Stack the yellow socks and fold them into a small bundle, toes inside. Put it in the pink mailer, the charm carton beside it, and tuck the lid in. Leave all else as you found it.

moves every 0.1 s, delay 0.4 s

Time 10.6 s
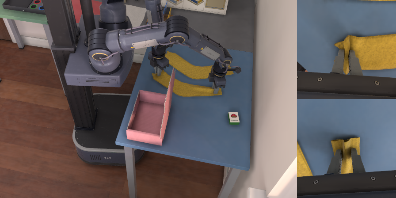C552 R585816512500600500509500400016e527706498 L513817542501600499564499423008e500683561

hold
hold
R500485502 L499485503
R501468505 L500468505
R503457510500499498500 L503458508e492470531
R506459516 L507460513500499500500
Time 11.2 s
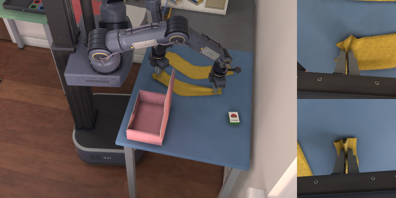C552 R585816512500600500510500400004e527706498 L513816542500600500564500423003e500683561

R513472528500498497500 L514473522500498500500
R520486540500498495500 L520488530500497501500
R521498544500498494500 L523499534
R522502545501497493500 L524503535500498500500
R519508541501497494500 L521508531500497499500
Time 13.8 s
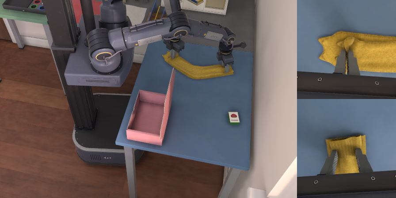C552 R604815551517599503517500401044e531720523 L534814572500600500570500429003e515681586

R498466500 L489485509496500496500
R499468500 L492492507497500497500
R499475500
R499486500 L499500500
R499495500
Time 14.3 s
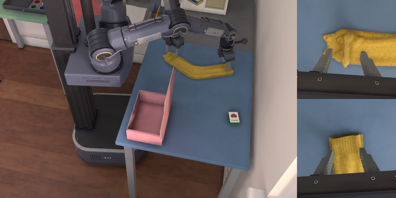C552 R604807550517599503517500401054e530714522 L533807573502600498570497429064e511675590

hold
hold
hold
hold
R499500499
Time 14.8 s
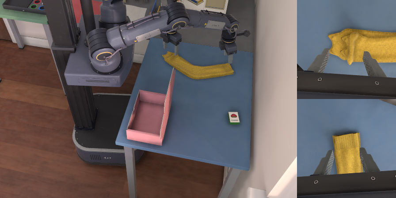C552 R604797550517599503517500401054e528708521 L531806574504600495570494429070e509673593

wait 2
R498499500
hold
L499501501
L499513503
L499525506
L499527505
L499521502499500499500
L499511500
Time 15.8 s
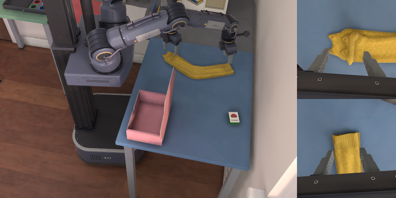C552 R604797550517599503517500401054e528707521 L531806575504600495570493429070e509673593

hold
hold
hold
R499484494 L499502500500500500460
R500469487 L499501500500501500460
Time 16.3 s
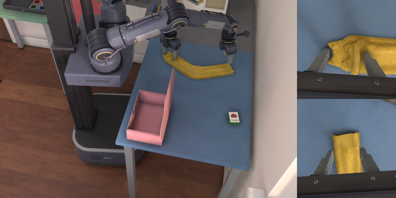C552 R604797550517599503517500401054e528707521 L531816576505600495570493429070e516681589

R500466473500500502500 L499501500499501499460
R500476461500499504500 L499501501499500499500
R501484452499500504500 L502500498499499499460
R501489451499500503500 L500500499500499500460
R501489449499500503500 L498501501500500500468
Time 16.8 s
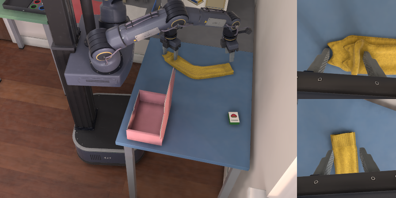C552 R604789547517599503517500401054e526703519 L531816576504600496569494428068e516681589

R500489450499500504500
R500490452499500504500 L498501501
R500490452499500504500
R500491456499500503500
R500493466499500503500
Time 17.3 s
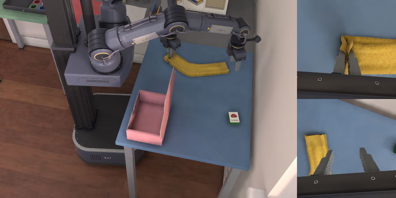C552 R605781521510600502517500401054e526700506 L531816576505600494570492429006e516681589

R500495481
hold
R499499501
hold
hold
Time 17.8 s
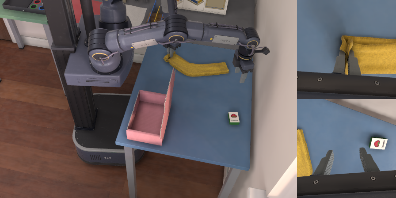C552 R606777499503600500517500402054e526703496 L531816576505600495570492429006e516681589

hold
hold
R499499502
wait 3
L506488498501496502500
L515474494501492502500
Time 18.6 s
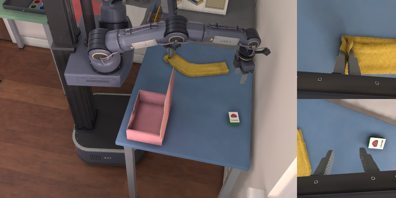C552 R606777499503600500517500402054e526704496 L531816576505600495570492429006e516681589

L522465490501489502500
L524464490501488503500e489486513
L530466487501485504500
L537470486501482504500
L542478483501480505500
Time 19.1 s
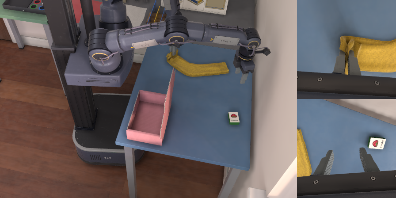C552 R606777499503600500517500402054e526704496 L536809574504600496575494434006e513678591

L544487482502479505500
L544498482502479505500
L543507482502479505500
L538514484501481504500
L534517486501483503500
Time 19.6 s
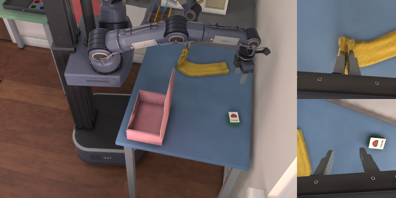C552 R606777499503600500517499402054e526704496 L554794566496600498592503460005e511675593

L528517489501486502500
L524518490501488502500
L520518491500490501500
L518519493500491501500
L516518494500492501500
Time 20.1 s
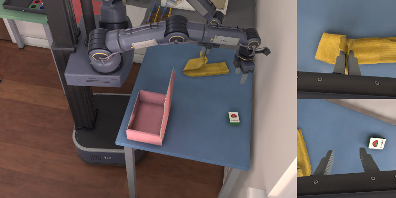C552 R606777499503600500517499402054e526704496 L575800558488599499599512494005e523693583

L514517495501493501500
L508509497500496501500
hold
hold
hold
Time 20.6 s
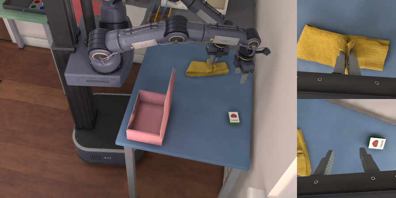C552 R606777499503600500517500402054e526704496 L586810553485599498598515511005e530712579

hold
L499500501
hold
L498500501
hold
hold
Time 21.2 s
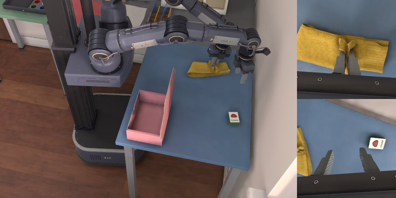C552 R606777499503600500517500402054e526704496 L587812553484599497598516513005e531718579

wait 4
L499499501500500500540
L499499501500500500540
L499500501500500500540
L499498501500500500538
L499486500
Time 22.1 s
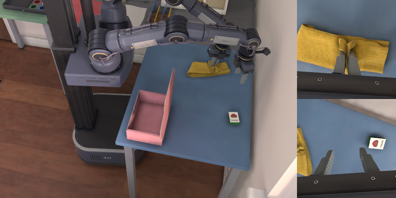C552 R606777499503600500517500402054e526704496 L587812553484599497598516513005e531718579

L497474500500499499500
L491466500501499497500
L483468499501500495500
L472476496501501492500
L462487495502500489500
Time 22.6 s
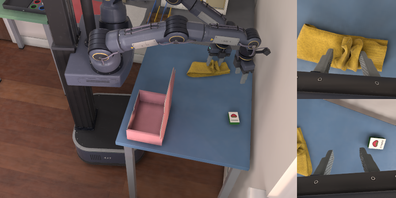C552 R606777499503600500517500402054e526704496 L587809553484599497598516513054e531717579

L456493494502500487500
L456496495502500487500
L461498497502500489500
L471498498501500492500
L484499499
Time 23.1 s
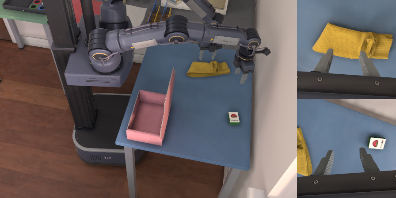C552 R606777499503600500517500402054e526704496 L574797551499600500599501514054e519693577

hold
hold
L498513501500501500500
L497527501500503500500
L497533501501503500500
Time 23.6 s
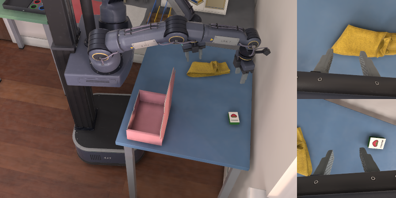C552 R606777499503600500517500402054e526704496 L559796549514599501598486514054e504679571

L497531500500503500500e515520495
L497526500e513518497
L499520501e510515498
L499515500e507512497
L499513501e507511497
